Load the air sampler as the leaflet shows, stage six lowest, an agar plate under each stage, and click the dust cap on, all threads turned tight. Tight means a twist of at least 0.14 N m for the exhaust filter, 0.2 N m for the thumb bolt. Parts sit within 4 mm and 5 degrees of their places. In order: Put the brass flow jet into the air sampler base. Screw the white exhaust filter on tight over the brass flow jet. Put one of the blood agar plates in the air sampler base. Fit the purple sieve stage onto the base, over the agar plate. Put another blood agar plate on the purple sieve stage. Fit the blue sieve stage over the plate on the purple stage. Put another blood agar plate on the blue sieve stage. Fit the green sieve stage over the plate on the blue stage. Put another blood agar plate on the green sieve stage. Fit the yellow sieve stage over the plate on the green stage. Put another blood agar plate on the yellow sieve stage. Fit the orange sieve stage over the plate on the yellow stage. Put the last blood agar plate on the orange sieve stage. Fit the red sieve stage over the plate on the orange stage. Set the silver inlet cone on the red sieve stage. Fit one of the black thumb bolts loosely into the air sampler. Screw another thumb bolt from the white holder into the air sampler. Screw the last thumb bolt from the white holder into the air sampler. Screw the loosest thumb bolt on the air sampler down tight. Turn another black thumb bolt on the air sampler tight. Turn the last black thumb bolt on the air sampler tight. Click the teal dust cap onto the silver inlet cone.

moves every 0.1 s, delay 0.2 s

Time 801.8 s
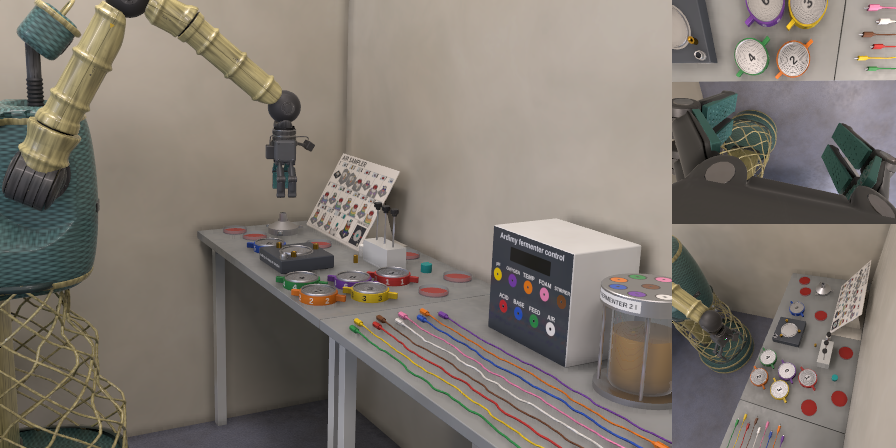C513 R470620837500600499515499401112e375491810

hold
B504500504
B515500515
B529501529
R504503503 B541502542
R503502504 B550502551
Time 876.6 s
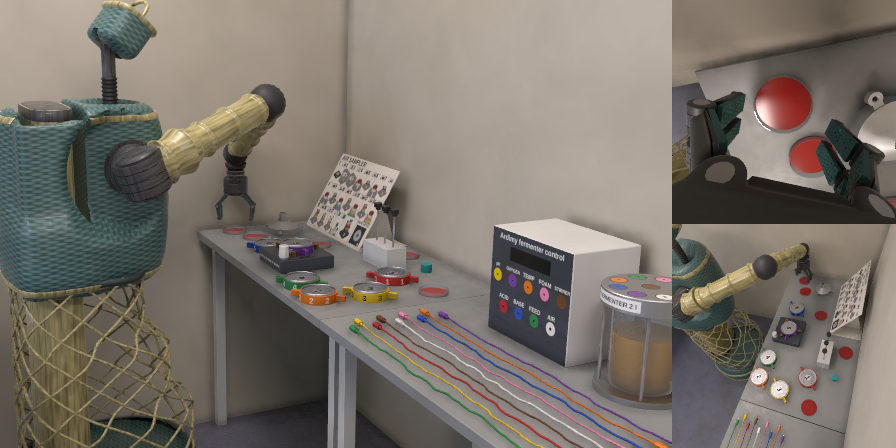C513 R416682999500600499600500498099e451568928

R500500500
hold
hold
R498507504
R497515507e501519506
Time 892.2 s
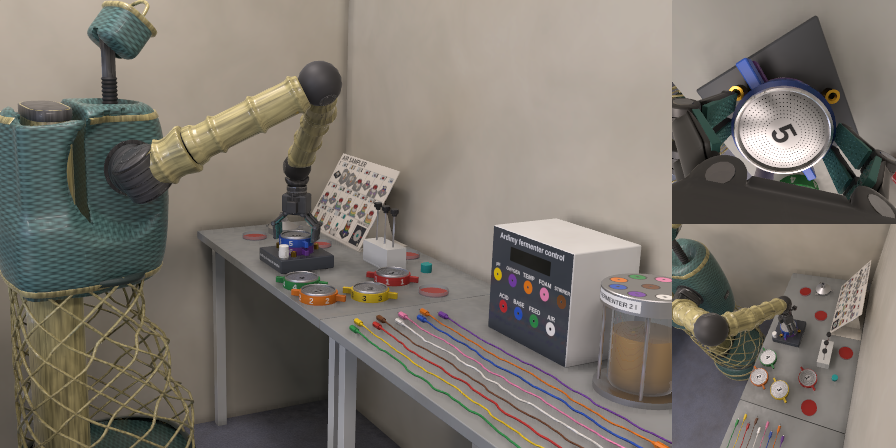C513 R475675926500600500594500467112e492545831

R503474502500501500487e496492489
R510464504500503500500e493488487
R523464507500506500500e493489488
R537472512500510500500e497496495
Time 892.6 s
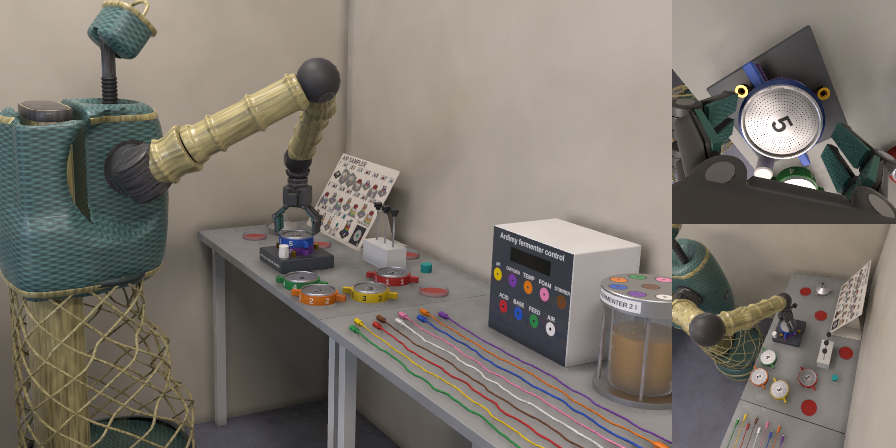C513 R477667927500600500594500466104e491543828

R546478516499513500500e500500503
R549480517499513500500e501502506
R548480516500513500500e501502507
R548480515500513499500e501501509
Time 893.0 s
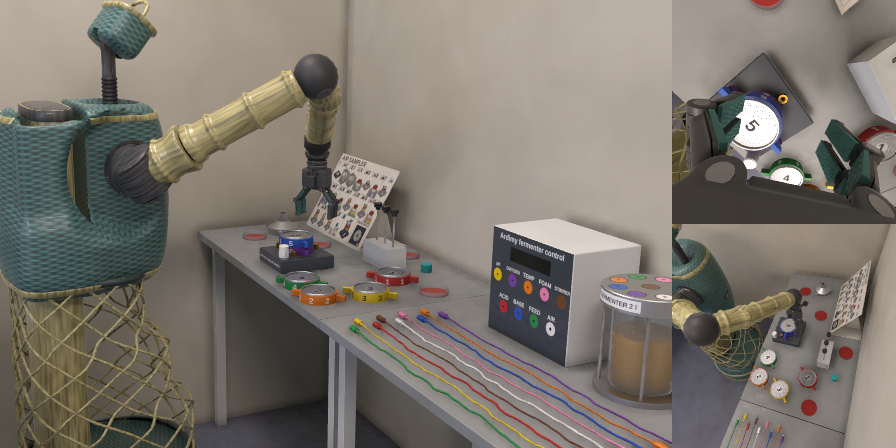C513 R493655932500600499587500452099e490541825

R548480515500513499500e501502512
R548480516500512499500e501503514
R549483517500509499500e503506517
R550490517e506512520
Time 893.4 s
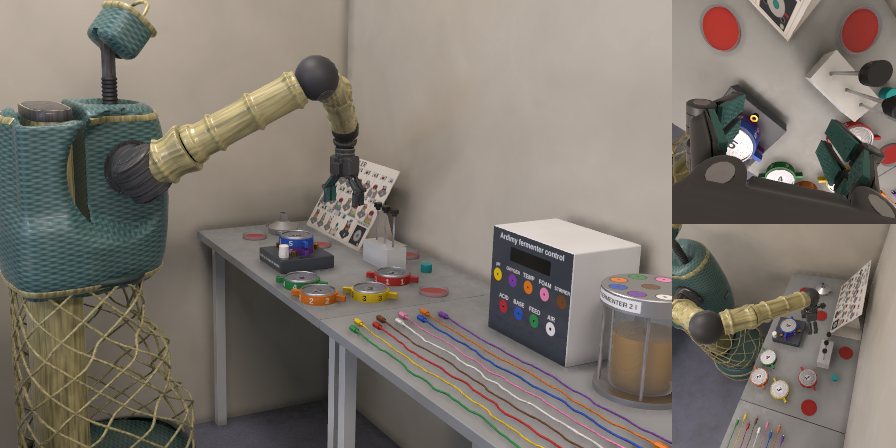C513 R515646939500600499576500435099e490542829

R551499517e508518523
R552503517e508521526
R550510516e508525527
R546521515501500499500
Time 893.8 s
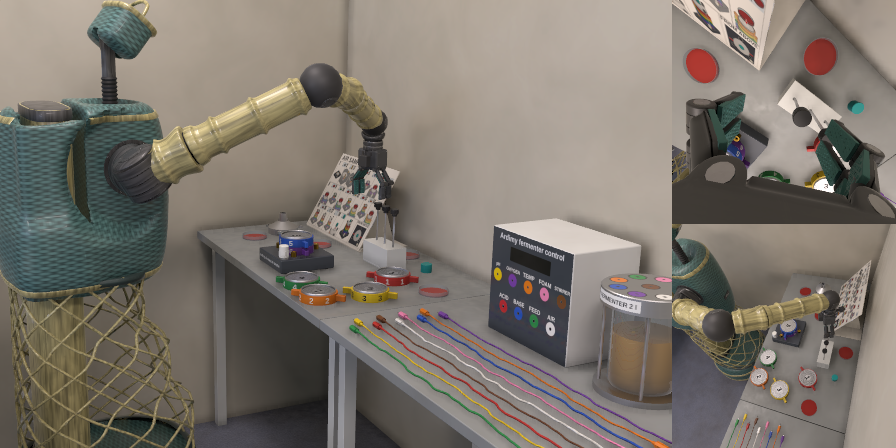C513 R537643946499600499572500431099e493547838

R539533513
R532543511
R525548509e508536521
R519551507e507536517
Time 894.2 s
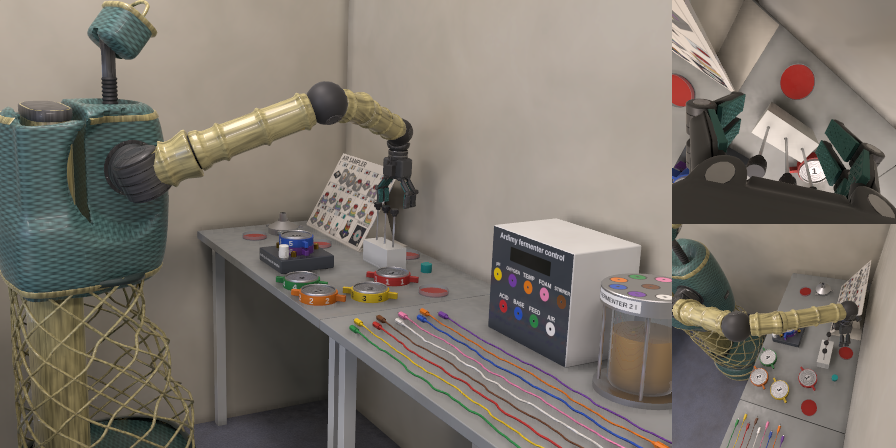C513 R556653952499600500572501431099e497560850

R514548505e506533515
R509542503e504527511
R505531502e502518507
R502520501e502512505
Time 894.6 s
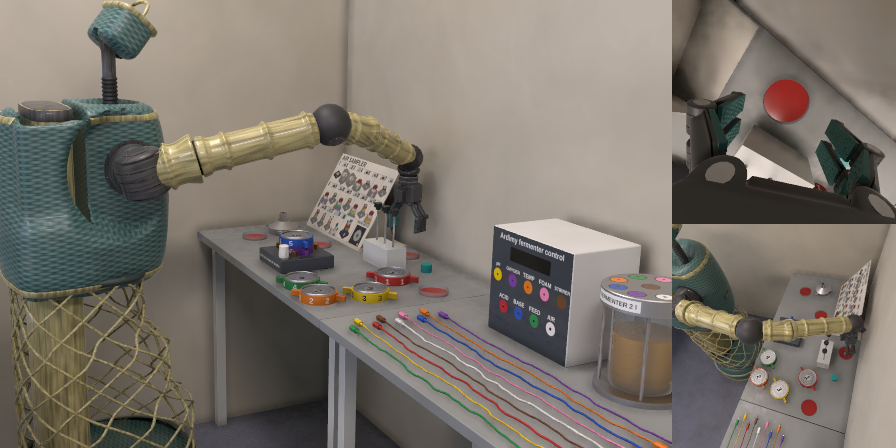C513 R564674955499600500572500431099e500576859

R501510501500500499500e501507502
hold
hold
hold
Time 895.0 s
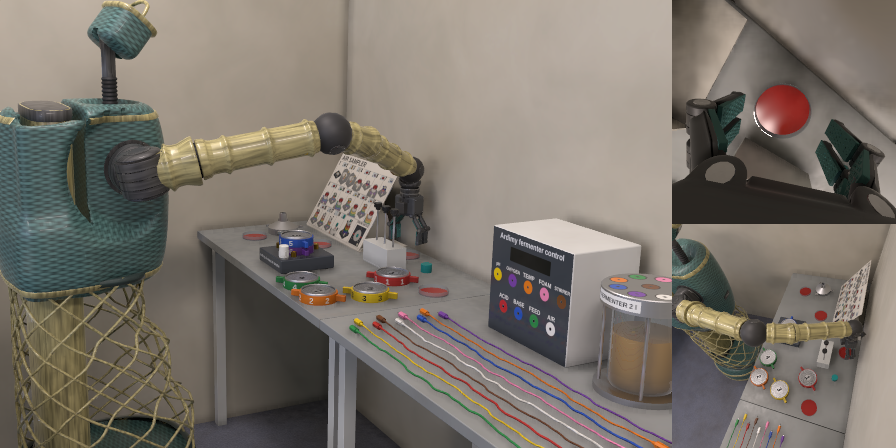C513 R565682955500600500572500431099e500582862

hold
R500500500
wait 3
R499508500
R498516500
